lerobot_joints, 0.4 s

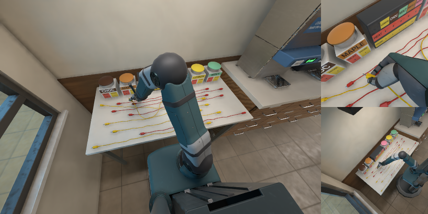R joints -25 30 118 -4 97, 568 269 88, 23 76 -60, 58 -61 -54, 1, tips 15 36 124, 16 58 125, 7 45 63. Torso joints 612. Base. Head -12 55. Camera 11 158 733, 56 -12 -82, -21 -98 0
{"j1.pos": -24.7, "j2.pos": 30.2, "j3.pos": 118.0, "j4.pos": -4.2, "j5.pos": 97.0, "grip.pos": 1, "thumb_x.pos": 15.4, "thumb_y.pos": 35.9, "thumb_z.pos": 124.0, "index_x.pos": 15.8, "index_y.pos": 58.5, "index_z.pos": 124.9, "middle_x.pos": 6.6, "middle_y.pos": 45.0, "middle_z.pos": 62.5, "t1.pos": 611.7, "forward.pos": 0.0, "left.pos": 0.0, "turn_left.pos": 0.0, "pan.pos": -12.1, "tilt.pos": 54.9}

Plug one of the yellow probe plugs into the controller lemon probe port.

{"j1.pos": -15.3, "j2.pos": 29.9, "j3.pos": 120.0, "j4.pos": -1.8, "j5.pos": 111.9, "grip.pos": 0, "thumb_x.pos": 19.2, "thumb_y.pos": 59.8, "thumb_z.pos": 114.0, "index_x.pos": 20.6, "index_y.pos": 35.0, "index_z.pos": 114.2, "middle_x.pos": 6.5, "middle_y.pos": 45.1, "middle_z.pos": 62.5, "t1.pos": 611.6, "forward.pos": 0.0, "left.pos": 0.0, "turn_left.pos": 0.0, "pan.pos": -11.9, "tilt.pos": 54.9}
